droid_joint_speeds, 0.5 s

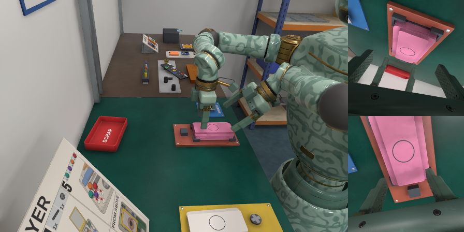R joints 107 42 -85 109 131 -116 125, 515 -175 869, 0 1 -100, 33 94 1, 67. L joints 119 -6 -99 118 83 -99 146, 427 -136 888, 60 -32 -73, 32 94 -14, 110. Torso joints 172. Base. Camera 890 416 1338, -34 -76 -56, -92 39 4

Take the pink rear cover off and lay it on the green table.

[-0.11, -0.02, -0.01, 0.01, -0.14, 0.07, -0.03, 0.39, -0.22, -0.08, -0.26, -0.12, -0.67, -0.13, 0.29, 0.00, 0.000, 0.000, 0.000, 0.000]
